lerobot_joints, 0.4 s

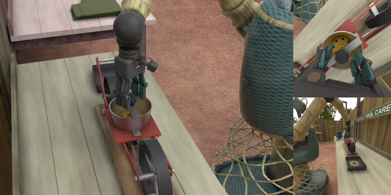R joints 137 6 54 94 -40 -67 116, 671 144 220, 0 0 -100, 81 59 0, 60. Torso joints 436. Camera 857 1092 861, -20 -81 -55, -97 24 0
{"j1.pos": 137.3, "j2.pos": 5.8, "j3.pos": 54.5, "j4.pos": 94.5, "j5.pos": -40.5, "j6.pos": -67.2, "j7.pos": 116.0, "grip.pos": 54, "t1.pos": 436.0}

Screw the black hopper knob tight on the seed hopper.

{"j1.pos": 139.1, "j2.pos": 6.4, "j3.pos": 55.3, "j4.pos": 93.5, "j5.pos": -38.9, "j6.pos": -69.6, "j7.pos": 115.3, "grip.pos": 78, "t1.pos": 436.1}
